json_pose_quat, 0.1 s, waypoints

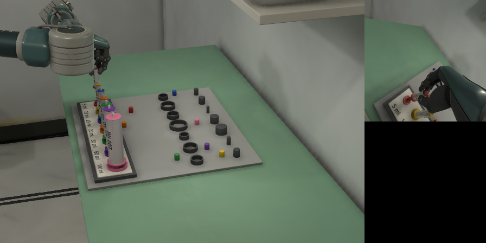R 394 134 132, 2 0 -100, 80 60 2, 6, tips 15 35 124, 24 54 125, 6 56 125, -10 43 56, -22 42 51. Camera 590 -1510 805, 3 89 -46, 100 -4 -2
{"arm": {"position": [0.394, 0.134, 0.132], "rotation": [0.011, 0.447, 0.894, 0.004], "gripper": 0.006, "thumb": [0.015, 0.035, 0.124], "index": [0.024, 0.054, 0.125], "middle": [0.006, 0.056, 0.125], "ring": [-0.010, 0.043, 0.056], "little": [-0.022, 0.042, 0.051]}}

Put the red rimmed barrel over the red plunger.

{"arm": {"position": [0.393, 0.135, 0.105], "rotation": [0.017, 0.447, 0.894, 0.008], "gripper": 0.000, "thumb": [0.016, 0.046, 0.120], "index": [0.022, 0.050, 0.123], "middle": [0.006, 0.050, 0.122], "ring": [-0.010, 0.042, 0.056]}}
